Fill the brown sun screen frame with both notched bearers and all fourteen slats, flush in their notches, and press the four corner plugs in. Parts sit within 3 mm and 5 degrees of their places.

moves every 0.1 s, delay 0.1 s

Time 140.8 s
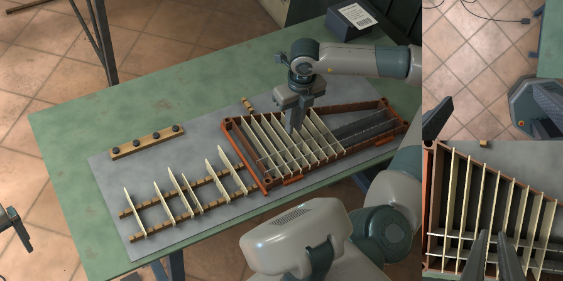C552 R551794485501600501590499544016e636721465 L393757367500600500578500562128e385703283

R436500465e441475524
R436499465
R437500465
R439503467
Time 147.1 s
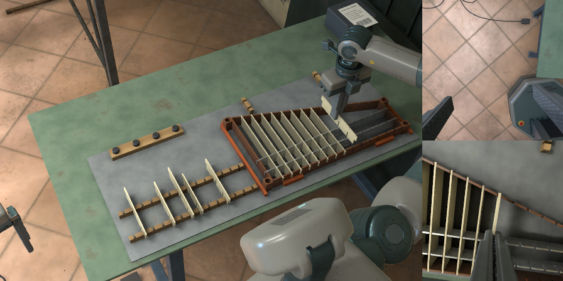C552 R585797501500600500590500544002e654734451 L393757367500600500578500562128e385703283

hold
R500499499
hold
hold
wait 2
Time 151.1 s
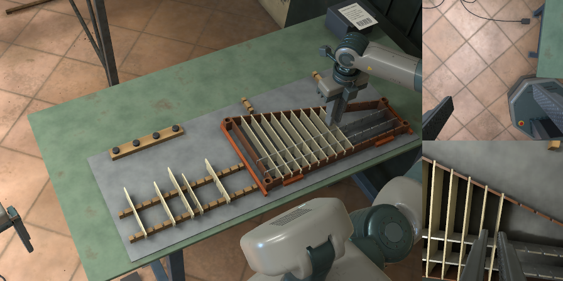C552 R583799499499600500590501544016e654735452 L393757367500600500578500562128e385703283

R441487470
R438494468
R436497468
R436499467e452472529
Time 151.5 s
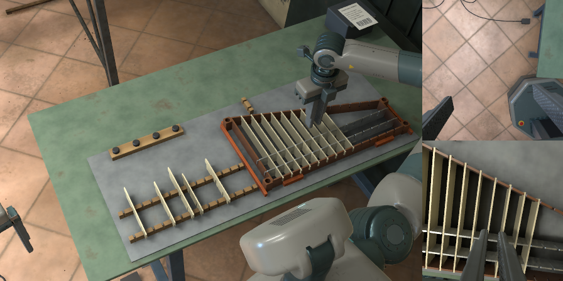C552 R566794491500600500590500544016e645726459 L393757367500600500578500562128e385703283

R436499467
R436499467
R436499467
R435499467e436477524
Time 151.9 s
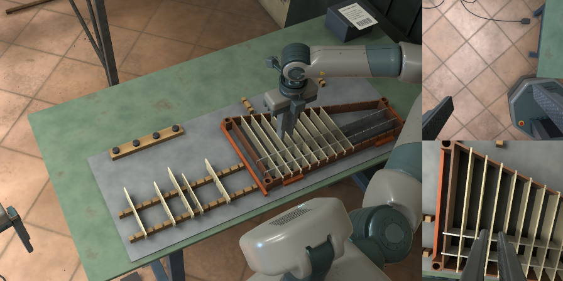C552 R545794481500600500590500544016e629718468 L393757367500600500578500562128e385703283

R435499467e432477521
R435499467e430478518
R436499467
R436499467
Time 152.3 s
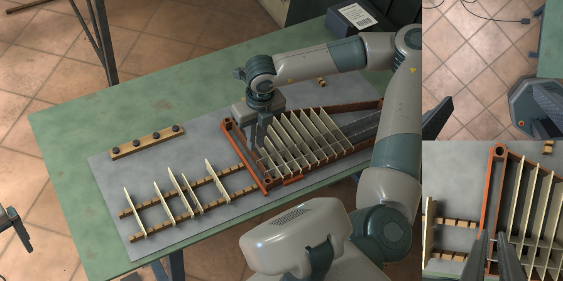C552 R525794471500600500590500544016e608710475 L393757367500600500578500562128e385703283

R436499467
R437499468e426490504
R436499468e426490500
R437500468e426491496
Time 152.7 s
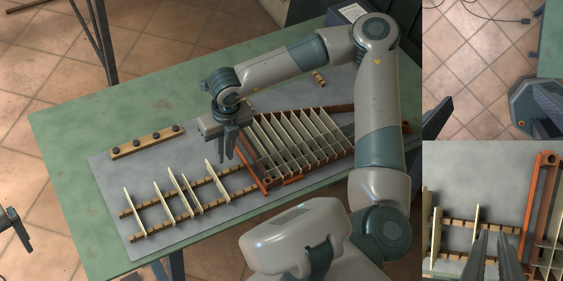C552 R505794461500600500590500544016e586706478 L392757367500600500578500562128e385703283

R439503469
R445506471
R457513477
R469517483
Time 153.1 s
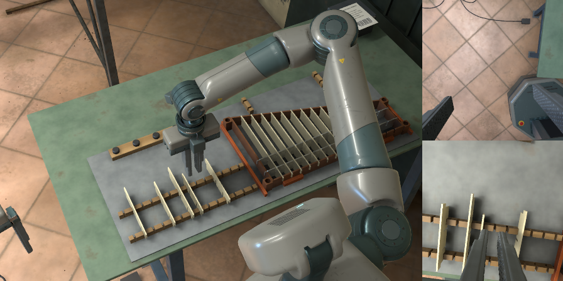C552 R485795451500600500590500544016e563704476 L392757367500600500578500562128e385703283

R482514491
R492509495
hold
hold
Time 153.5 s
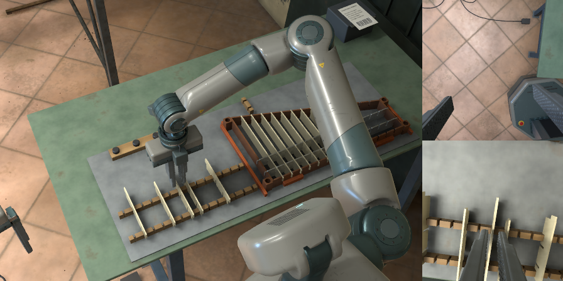C552 R477799447500600500590500544016e553706475 L392757367500600500578500562128e385703283

hold
R501499500
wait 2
R502499500
R503499501
hold
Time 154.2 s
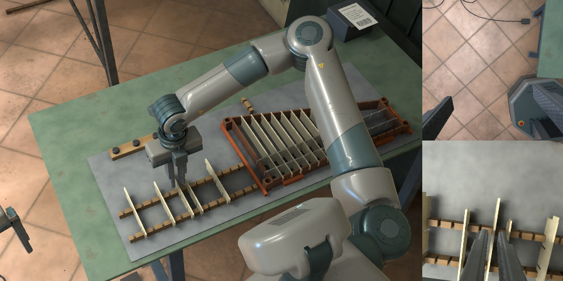C552 R477799446499600500590501544016e553706475 L392757367500600500578500562128e385703283

hold
hold
hold
R501504500
R501509500
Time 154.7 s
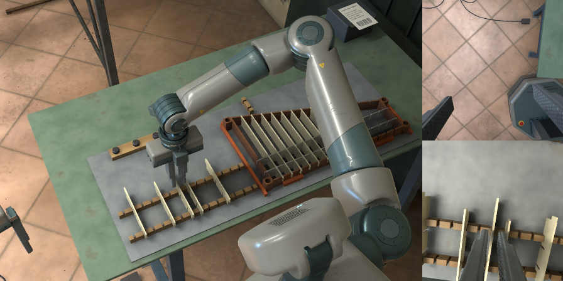C552 R477799447499600500590501544016e554706475 L392757367500600500578500562128e385703283

R501516500
R501519500
R502516500
R502511499
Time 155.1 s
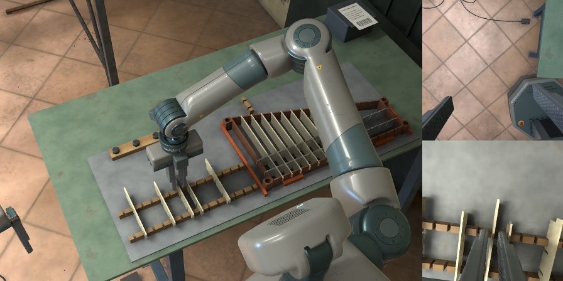C552 R477804447499600500590501544016e553709476 L392757367500600500578500562128e385703283

R502506499
hold
hold
R501500500500500500484
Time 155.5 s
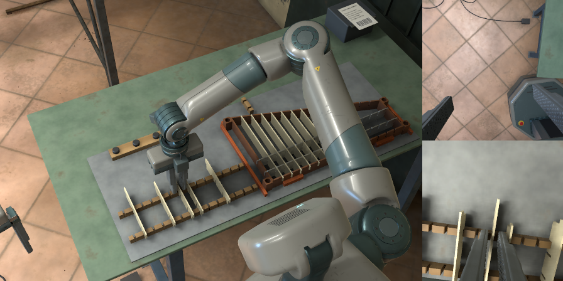C552 R477807447499600500590501544016e552711476 L392757367500600500578500562128e385703283

R501499500
hold
hold
R501498500
R501492500
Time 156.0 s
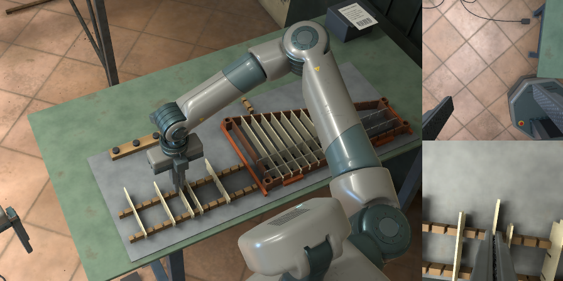C552 R477807447500600500590500544002e552711476 L392757367500600500578500562128e385703283

R501484500
R501471500e504483496
R504461500e508478495
R515457506e519476496
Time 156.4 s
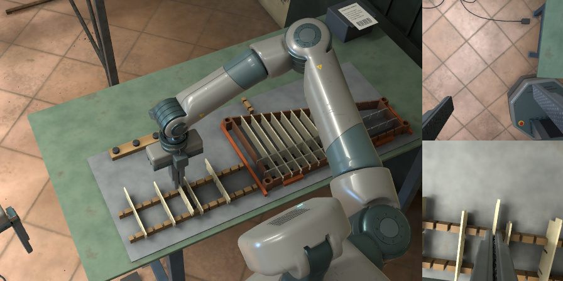C552 R477803447499600500590501544002e553708476 L392757367500600500578500562128e385703283

R529460513
R545471521
R557482526
R564491530
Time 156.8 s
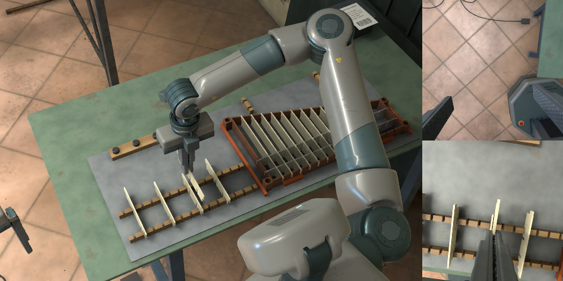C552 R486790451499600500590501544002e563701475 L392757367500600500578500562128e385703283

R566496531
R567499531e571511500
R567499531e570511496
R567499531
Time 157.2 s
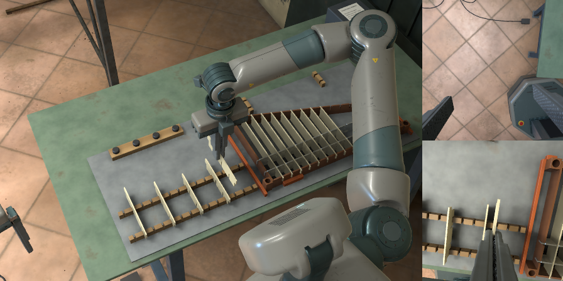C552 R506789461499600500590501544002e586704477 L393757367500600500578500562128e385703283

R567499531
R567500531
R567500531
R567500530e562521480
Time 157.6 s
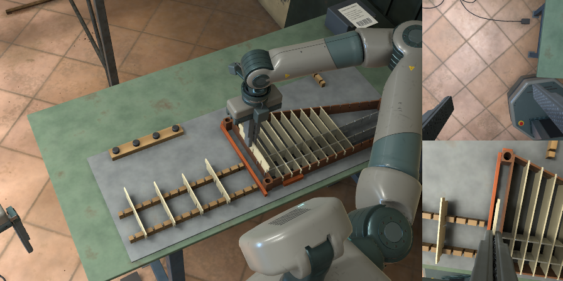C552 R527788472499600500590501544002e609709474 L393757367500600500578500562128e385703283

R567499531
R567499531
R566499531
R566499531
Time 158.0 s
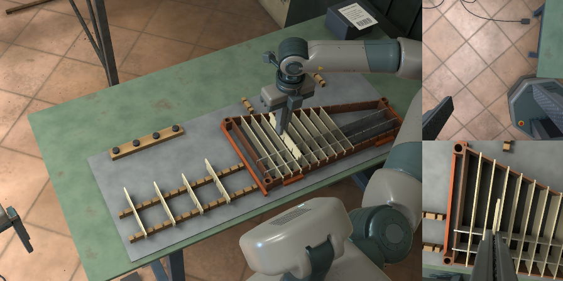C552 R547789482499600500590501545002e630717467 L393757367500600500578500562128e385703283

R566499531
R567500531
R567500530
R566502530
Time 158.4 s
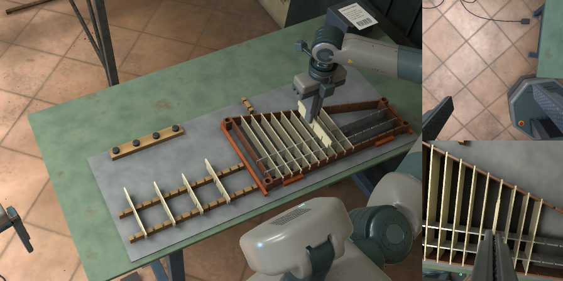C552 R568789492499600500590501544002e645726459 L393757367500600500578500562128e385703283

R562505529
R553512525
R541518519
R526521512
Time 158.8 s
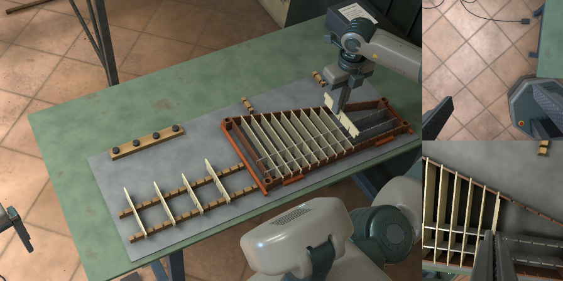C552 R587791502499600499590501544002e654734451 L393757367500600500578500562128e385703283

R514519506
R505512502
R502506500
R500501499
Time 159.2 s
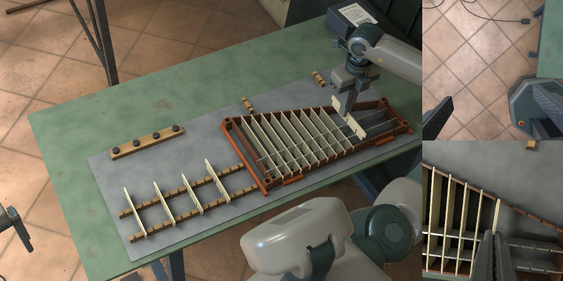C552 R592797504500600500590501544002e657736449 L393757367500600500578500562128e385703283

hold
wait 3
R499499498
hold
R498499498
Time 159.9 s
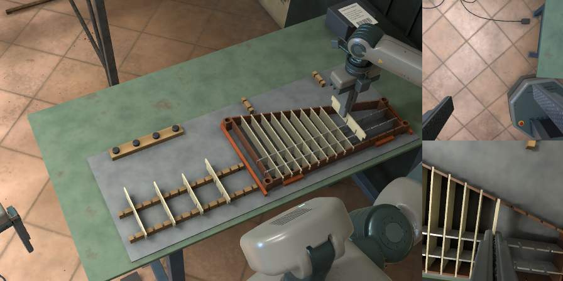C552 R592797504499600500590501544002e657736449 L393757367500600500578500562128e385703283

R499498498
hold
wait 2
R500500499
R500501499
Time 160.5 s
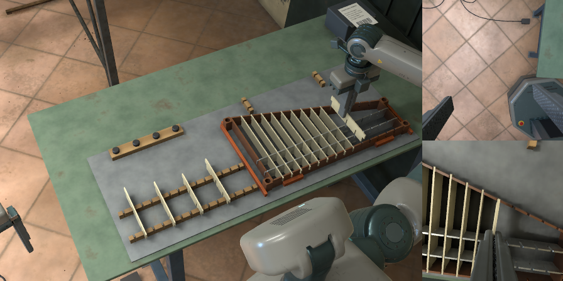C552 R591797504499600500590501544002e657736449 L393757367500600500578500562128e385703283

R500503499
R500504499
R501507499
R501510499
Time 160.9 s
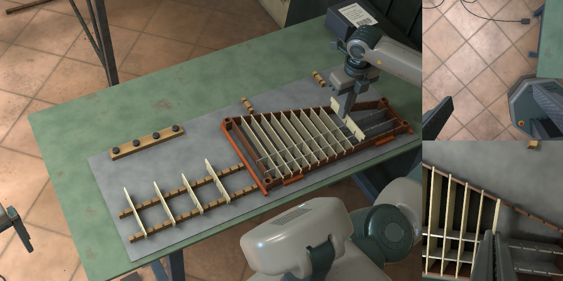C552 R591799504499600500590501544002e657736449 L393757367500600500578500562128e385703283

R501511499
R500510499
R500509499
R500508498
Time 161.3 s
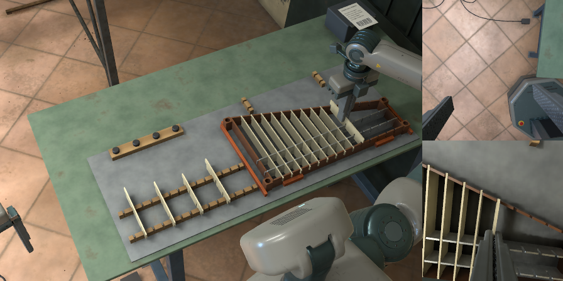C552 R591802504499600500590501544002e657737449 L393757367500600500578500562128e385703283

R500509499
R500510499
R500510499
R500508499
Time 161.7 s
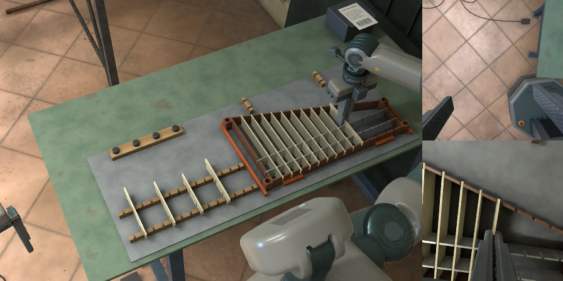C552 R591806504500600500590501544002e657737449 L393757367500600500578500562128e385703283

R500505499
hold
hold
hold
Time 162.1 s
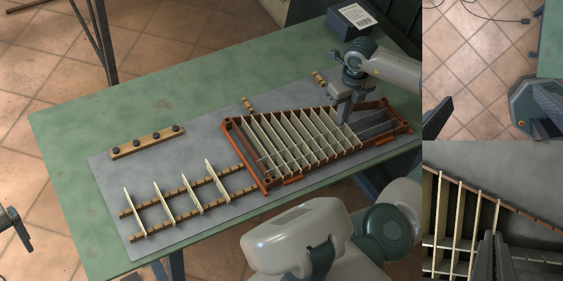C552 R591808504499600500590501544002e657737449 L393757367500600500578500562128e385703283

R500499499500500500514
hold
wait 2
R500497498
R500488498
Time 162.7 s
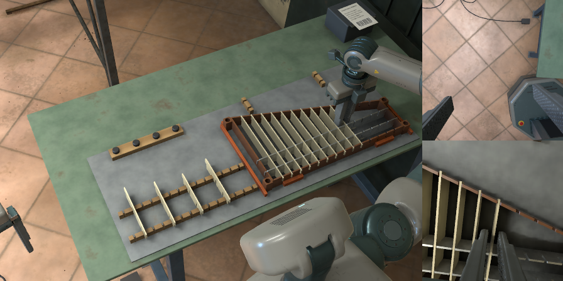C552 R591808504499600500590501544016e657737449 L393757367500600500578500562128e385703283

R498476498
R489466494
R477462488
R460468480
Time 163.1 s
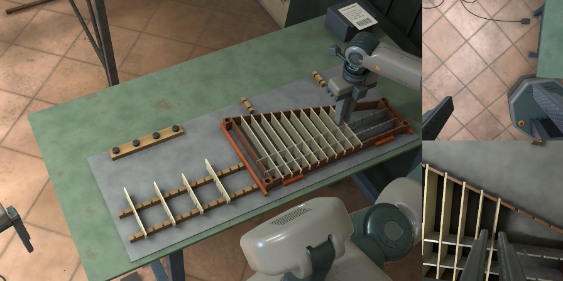C552 R591804504499600500590501544016e657737449 L393757367500600500578500562128e385703283

R447478473
R439488469
R435495467e465478529
R434498467e461476530
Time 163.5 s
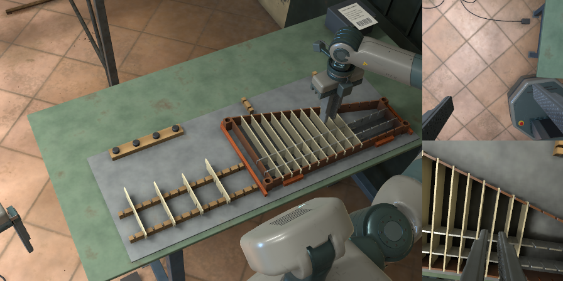C552 R576794496500600500590500544016e651732455 L393757367500600500578500562128e385702283

R434499466
R434498466
R434499466
R434499466e443478529
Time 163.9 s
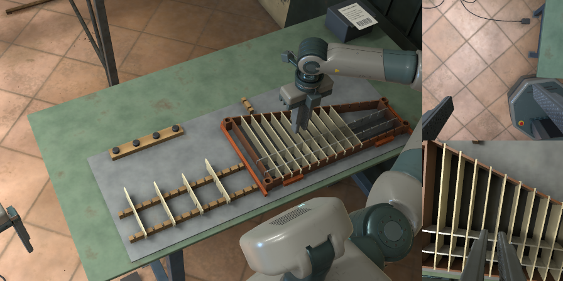C552 R556794486500600500590500544016e638725464 L393757367500600500578500562128e385702283

R434499466e438477527
R434499466
R434499467
R434499467
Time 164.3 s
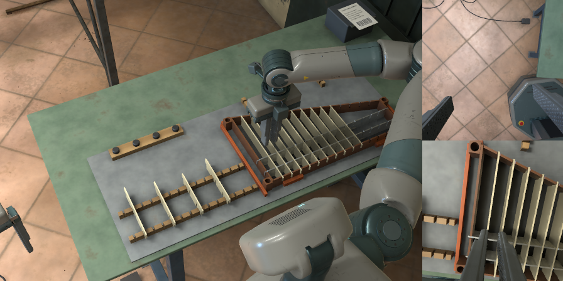C552 R535794476500600500590500544016e619718473 L393757367500600500578500562128e385703283

R434499466
R434499466e426487513
R434499466e423486508
R434500466
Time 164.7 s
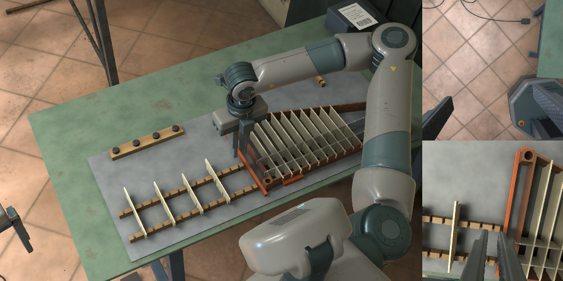C552 R514794465500600500590500544016e597713478 L393757367500600500578500562128e385703283

R434500467
R435499467
R434499467
R435499467e425496488
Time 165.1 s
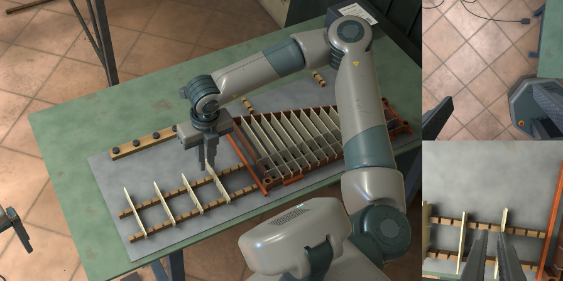C552 R493794455500600500590500544016e572710479 L392757367500600500578500562128e385703283

R435499467
R435499467
R435500467
R438503469
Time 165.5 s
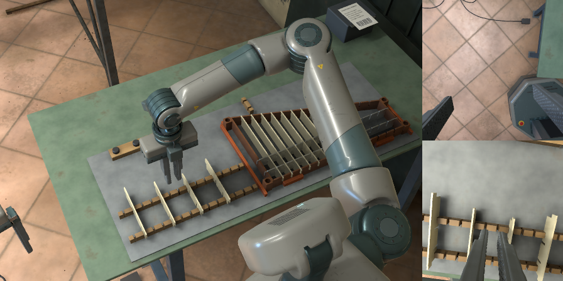C552 R474794446500600500590500544016e549708474 L392757367500600500578500562128e385703283

R443507471
R455513477
R468517483
R482515490
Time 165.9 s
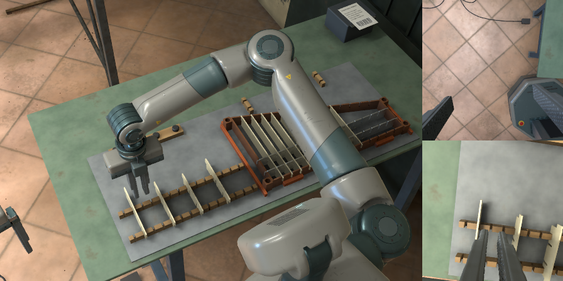C552 R453796435500600500590500544016e530711467 L392757367500600500578500562128e385702283

hold
hold
hold
hold
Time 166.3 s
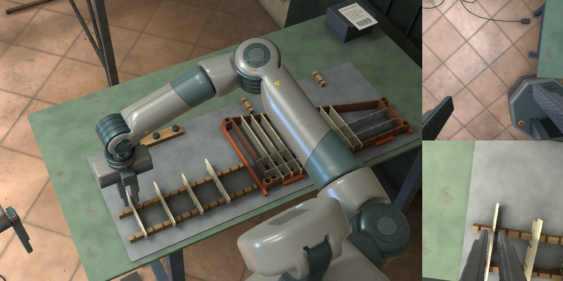C552 R448800432500600500590500544016e525713465 L392757367500600500578500562128e385702283

hold
hold
R502499501
R503499501
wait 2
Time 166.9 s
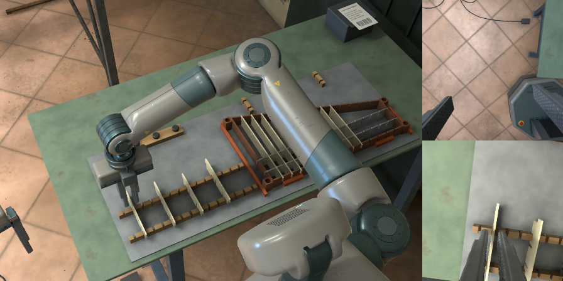C552 R448800432500600500590501544016e525713465 L392757367500600500578500562128e385702283

R502499500
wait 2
R502503500
R501508499
R501514499
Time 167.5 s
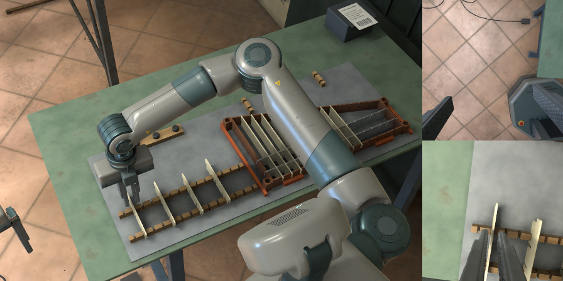C552 R449800433500600500590501544016e525713466 L392757367500600500578500562128e385702283

R501518499e494509499
R502516500
R502511500
R502506500
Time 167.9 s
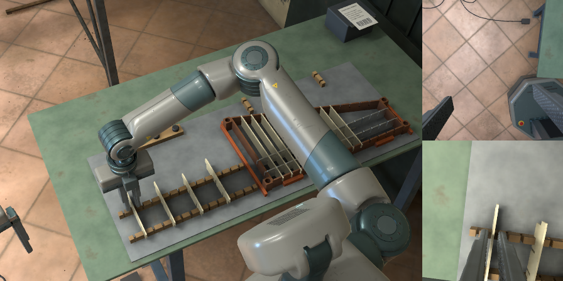C552 R449806432500600500590500544016e524716466 L392757367500600500578500562128e385702283

hold
hold
R501499500500500500484
hold
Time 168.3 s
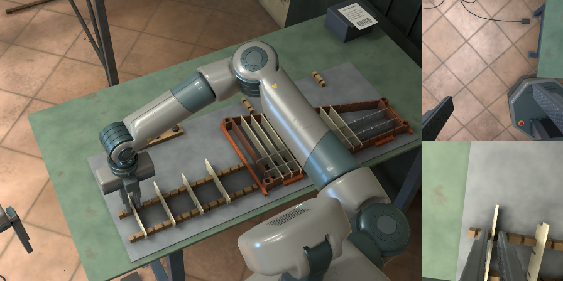C552 R449807432500600500590501544016e524716466 L392757367500600500578500562128e385702283

hold
hold
hold
R501492499
R501484499
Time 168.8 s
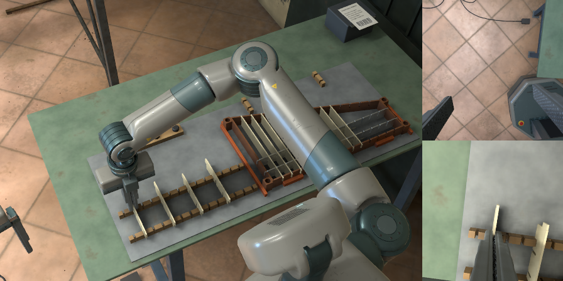C552 R449807432500600500590500544002e524716466 L392757367500600500578500562128e385702283

R501471500
R504461501
R515456507
R530459513
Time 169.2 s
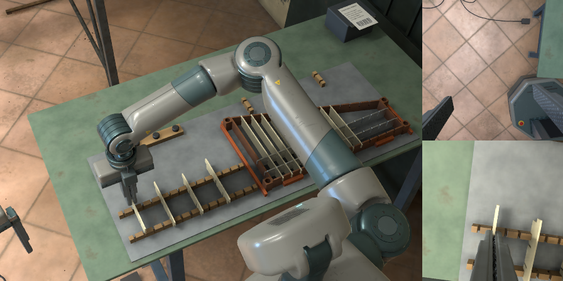C552 R449798433499600500590501544002e525713465 L392757367500600500578500562128e385702283

R546470522
R559482527
R566491531
R568496532e568499521
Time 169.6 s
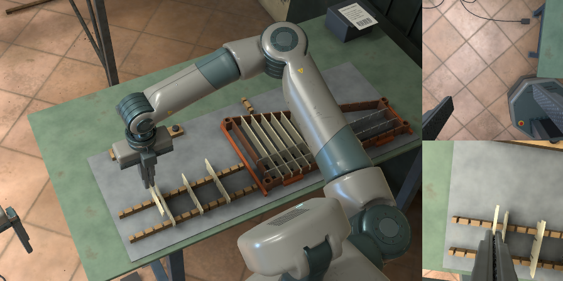C552 R462789440499600500590501544002e538706470 L392757367500600500578500562128e385702283

R569498532e568500517
R569499531
R569499531
R569500532
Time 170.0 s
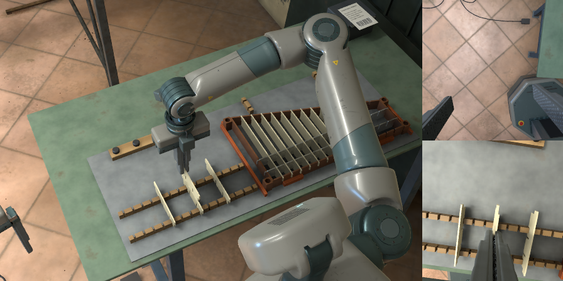C552 R484788450499600500590501544002e561706477 L392757367500600500578500562128e385703283

R569499533
R569500532e574511500
R569499532e573510495
R569499531
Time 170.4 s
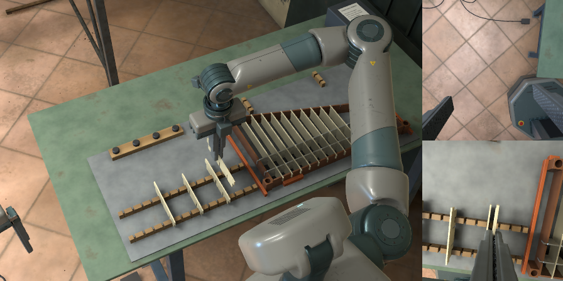C552 R505788461499600500590501544002e585709479 L392757367500600500578500562128e385703283

R569499531
R568499532
R569500532
R569500532e564519478
